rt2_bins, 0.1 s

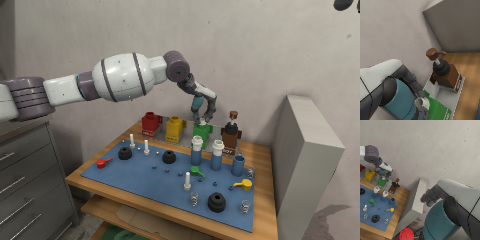R 520 -330 509, 0 0 -100, 100 0 0, 119, tips 21 -14 152, 30 130 154, 6 130 155. L 932 -36 130, 5 1 -100, -86 51 -4, 22, tips 22 -36 153, 29 -76 154, 6 -79 155. Camera 255 -270 472, 80 40 -44, 46 -89 2

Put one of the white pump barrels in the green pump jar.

0 128 128 128 128 128 128 0 128 128 128 128 128 128 128 128 128 128 128 128 128 128 128 241 127 132 129 128 125 129 128 126 129
